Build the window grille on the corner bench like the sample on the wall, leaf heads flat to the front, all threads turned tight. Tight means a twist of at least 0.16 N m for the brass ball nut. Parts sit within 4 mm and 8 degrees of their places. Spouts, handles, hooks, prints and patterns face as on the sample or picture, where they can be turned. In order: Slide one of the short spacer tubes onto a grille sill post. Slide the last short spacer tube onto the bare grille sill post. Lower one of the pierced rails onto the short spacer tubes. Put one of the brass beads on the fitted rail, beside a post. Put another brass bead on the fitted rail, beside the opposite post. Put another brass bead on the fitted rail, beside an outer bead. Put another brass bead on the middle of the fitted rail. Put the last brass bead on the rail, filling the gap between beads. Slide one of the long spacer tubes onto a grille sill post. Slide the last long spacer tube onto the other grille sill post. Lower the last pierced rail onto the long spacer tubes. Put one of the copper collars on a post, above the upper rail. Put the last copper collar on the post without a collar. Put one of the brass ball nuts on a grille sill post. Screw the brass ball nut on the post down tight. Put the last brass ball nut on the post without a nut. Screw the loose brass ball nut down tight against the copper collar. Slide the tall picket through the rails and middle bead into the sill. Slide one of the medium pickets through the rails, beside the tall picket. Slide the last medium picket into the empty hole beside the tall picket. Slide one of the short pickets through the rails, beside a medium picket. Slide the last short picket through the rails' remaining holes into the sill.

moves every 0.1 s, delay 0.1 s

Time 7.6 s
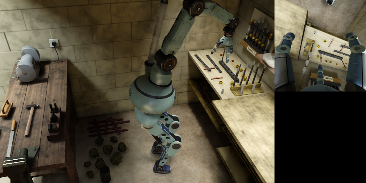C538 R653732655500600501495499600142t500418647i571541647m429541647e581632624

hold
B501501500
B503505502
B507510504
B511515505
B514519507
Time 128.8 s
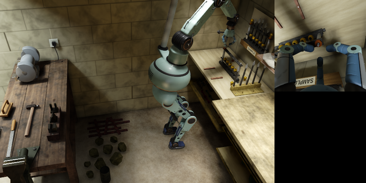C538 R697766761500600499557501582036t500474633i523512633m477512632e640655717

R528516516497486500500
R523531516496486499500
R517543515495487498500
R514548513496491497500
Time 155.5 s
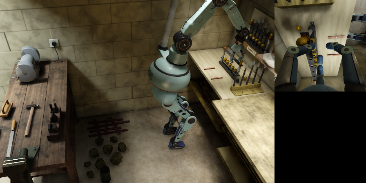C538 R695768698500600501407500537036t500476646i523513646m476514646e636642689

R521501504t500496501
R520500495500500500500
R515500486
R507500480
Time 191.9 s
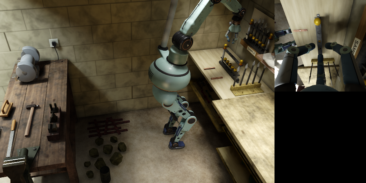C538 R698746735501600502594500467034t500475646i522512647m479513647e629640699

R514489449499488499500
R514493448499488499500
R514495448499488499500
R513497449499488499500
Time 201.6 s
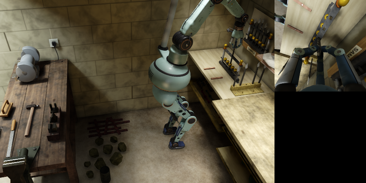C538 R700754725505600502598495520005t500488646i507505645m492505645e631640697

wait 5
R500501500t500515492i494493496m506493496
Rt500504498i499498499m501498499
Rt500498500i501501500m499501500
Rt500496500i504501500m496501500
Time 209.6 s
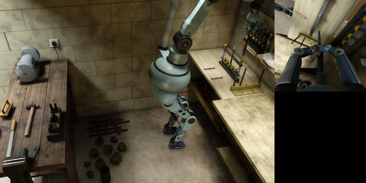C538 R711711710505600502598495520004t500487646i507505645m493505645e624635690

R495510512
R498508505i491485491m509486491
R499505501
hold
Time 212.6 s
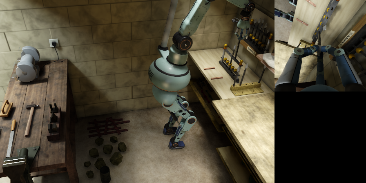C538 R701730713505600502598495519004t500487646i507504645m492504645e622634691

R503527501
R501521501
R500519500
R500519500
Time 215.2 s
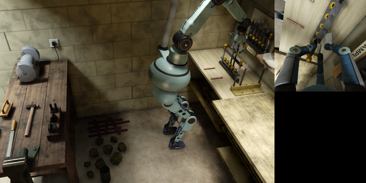C538 R702755714505600502598495519027t500479647i518511646m482511646e632640693

R501472493
R501473484
R501474471
R501476461
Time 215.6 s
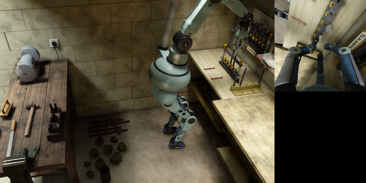C538 R703743707505600502598494519027t500479647i518511646m482511646e626636690

R501482453
R501489450499499500500
R501495449
R502497448
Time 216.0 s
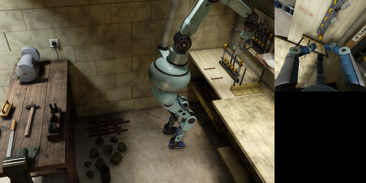C538 R703737686505600502598494520027t500479647i518511646m482511646e623634684

R502504450
R502511453
R502517462499499500500
R502519472
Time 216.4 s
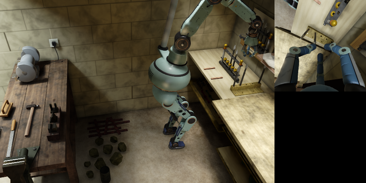C538 R704741666506600502598494521027t500479647i518511646m482511646e626636679

R501517483
R501512492
R500508498
R500503500500500500500
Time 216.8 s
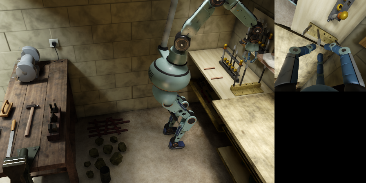C538 R705747661505600502598494521027t500479647i518511646m482511646e630638677

hold
hold
R501506500
R501514500
R501521501
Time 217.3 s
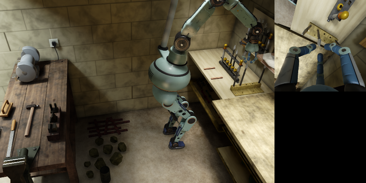C538 R705749661505600502598494521027t500479647i518511646m482511646e631639676

R501525501
R501520500
R501514500
hold
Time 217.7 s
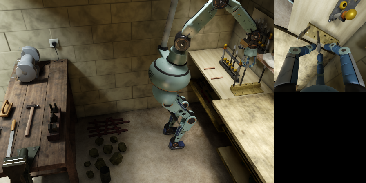C538 R705758661505600502598495521027t500479647i518511646m482511646e635642676

R500502500
hold
hold
Rt500505500i496497500m503498500
hold
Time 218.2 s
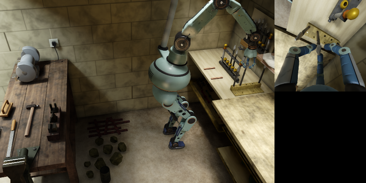C538 R706759661505600502598494521025t500479647i517510646m482510646e636642675

Rt500505500m503498500
Rt500505500i496498500m503498500
Rt500505500i496498500m503498500
Rt500505500i496498500m503498500
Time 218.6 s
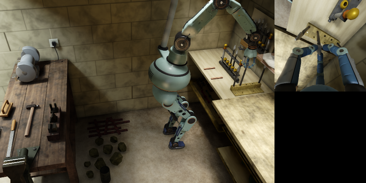C538 R706759661505600502598494521014t500486647i513508647m486508646e636642675

Rt500505500i496497500m504498500
Rt500500499i500499500
Rt500504498i495496497m504498498
Rt500511494i487492491m511493493
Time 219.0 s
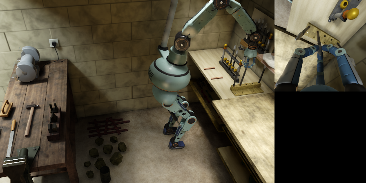C538 R706759661505600502598494521011t500487647i511507647m488507647e636642675

Rt500518491i480488486m517489488
Rt500518490i480487486m518488488
R500499500i484487488m515488489
R500497500i486487489
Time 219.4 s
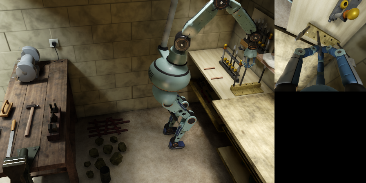C538 R705759661505600502598495521005t500489646i506507645m492507645e636642675

R500493500
R500488500i486486489m513488489
R500482500
R500476500
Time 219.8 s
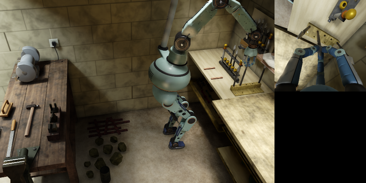C538 R706754661505600502598494521005t500489646i506507645m492506644e633641676

R499471504i487486489m513487490
R498469512500500502500
R497467521500500503500
R495467527500500503500i488485489m512487490
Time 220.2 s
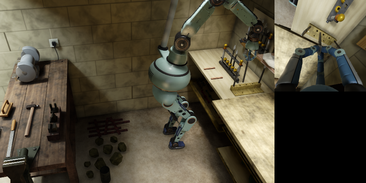C538 R705741666503600502598497521004t500489647i506506645m492506644e627637678

R495466533500501504500
R494466537500501504500
R495467540501500503500t500518489i489485490m511487491
R495469542502500503500
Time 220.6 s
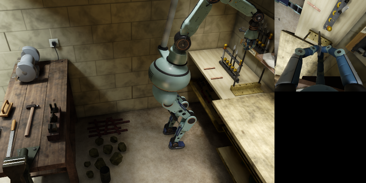C538 R702727681498600502598501521004t500488647i506506645m492506644e621634683

R499470542502500501500
R505471541501500497500
R511473542499500493500t500519489i490485491m510487491
R516475543498500491500
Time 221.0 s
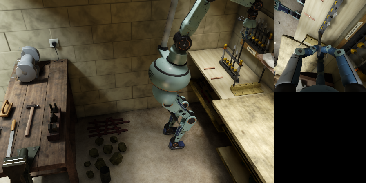C538 R704714700502600502598497520004t500488647i506506645m492505644e618632687

R514482544498499492500
R508490548499499495500
R502498548i491484491m509487492
R497503545501501501500
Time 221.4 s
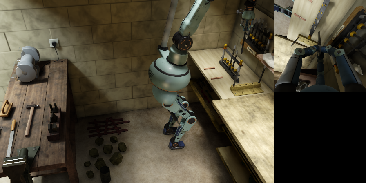C538 R707710720510600499597490521004t500488647i506505645m492505644e620634692

R494506540502501503500
R494508534502500503500
R495508525502500502500t500520488i492484491m508487492
R496507516501500502500
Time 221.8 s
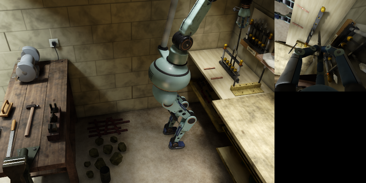C538 R705713735506600501598494520004t500487647i506505645m492505644e623636697

R498506508
R499504504i493484492
R500501501501500500500
R500500500
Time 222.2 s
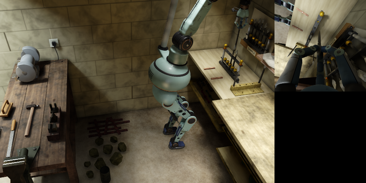C538 R704715737505600502598495520004t500487647i507505645m492505644e625637698

Rt500521488m507487493
hold
hold
R498499500
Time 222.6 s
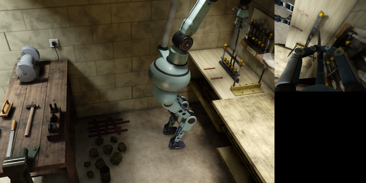C538 R704715737505600502598495520004t500487647i507505645m492505644e625637698

R496500499
R492502498t500521487i494485492m506486493
R488503498
R485504498500501500500
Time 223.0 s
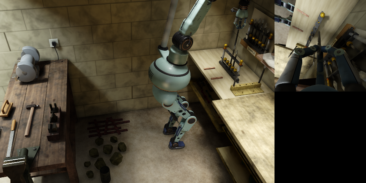C538 R701716737505600502598495520005t500487647i507505645m492504644e622635697

R484505497
R487508497
R492511498
R496511500
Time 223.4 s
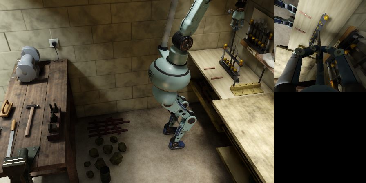C538 R696720735505600502598495519005t500487647i507505645m492504644e618634695

R499508500
R500505500
R500503500
hold
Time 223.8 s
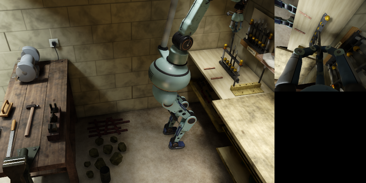C538 R696723736505600502598495519005t500487647i507505645m492504644e619634696

hold
hold
R501506500
R501515500
R503526499
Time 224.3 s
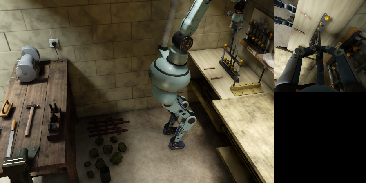C538 R696725736505600502598495519005t500487647i507505645m492504644e620634696

R504532499t500522486i494485493
R503531500
R502525500
R501520501
